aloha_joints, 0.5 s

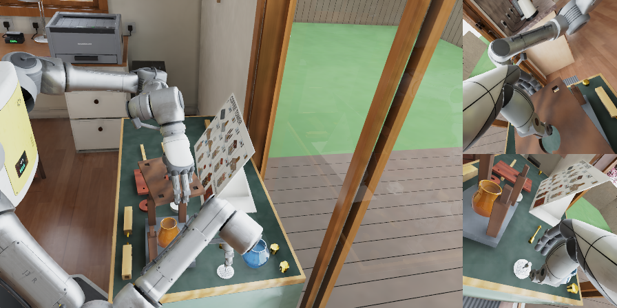R joints 37 39 -22 99 77 -85 -37, 644 -216 87, 0 0 -100, 22 98 0, 40, tips 14 23 134, 26 79 135, 7 79 135, -11 43 71. L joints 72 32 -59 122 70 -71 24, 507 -102 238, 0 1 -100, -24 97 1, 70, tips 11 -7 134, 26 -93 136, 7 -93 135, -11 -46 60. Torso joints 723. Base. Camera 452 -827 866, 22 79 -57, 97 -21 9
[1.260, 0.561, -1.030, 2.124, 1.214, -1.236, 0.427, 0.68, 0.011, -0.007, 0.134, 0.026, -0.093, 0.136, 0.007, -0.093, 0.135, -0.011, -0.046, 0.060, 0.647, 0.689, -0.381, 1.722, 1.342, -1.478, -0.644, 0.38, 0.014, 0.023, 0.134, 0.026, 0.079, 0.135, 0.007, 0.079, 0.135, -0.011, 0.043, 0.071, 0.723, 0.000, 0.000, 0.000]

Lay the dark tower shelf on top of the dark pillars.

[1.215, 0.443, -1.117, 2.024, 1.237, -1.136, 0.172, 0.53, 0.012, -0.039, 0.130, 0.024, -0.078, 0.135, 0.006, -0.077, 0.133, -0.011, -0.046, 0.060, 0.647, 0.689, -0.381, 1.723, 1.342, -1.477, -0.643, 0.38, 0.014, 0.023, 0.134, 0.026, 0.078, 0.135, 0.007, 0.078, 0.135, -0.011, 0.043, 0.071, 0.723, 0.000, 0.000, 0.000]
